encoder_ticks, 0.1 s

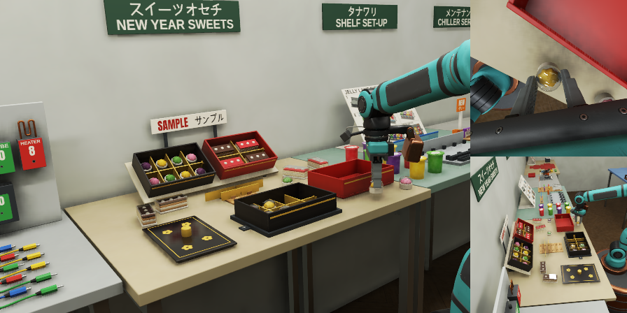R joints 0 -20 125 0 75 113, 441 -4 891, 0 0 -100, 92 -39 0, 37. Camera -618 602 1246, 96 -18 -22, -20 -98 -7
2054,1819,3472,2047,2901,3329,37

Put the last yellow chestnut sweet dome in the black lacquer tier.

1971,1801,3425,2047,2967,3315,33
